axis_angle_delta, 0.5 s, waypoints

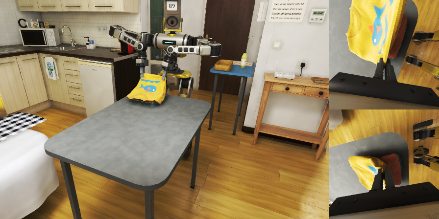R 380 -103 151, 18 9 -98, -98 3 -18, 7. L 382 71 150, 17 -19 -97, -98 0 -18, 6. Base. Camera 1694 619 545, -84 -34 -41, -39 92 2

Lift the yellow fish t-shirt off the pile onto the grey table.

right position: 8.5 -0.4 16.8; rotation: 0.01 1.00 0.09 10.0; gripper: 0.5
left position: 8.4 -0.3 16.7; rotation: 0.02 1.00 -0.03 10.1; gripper: 0.4
base: 0.0 0.0 0.0
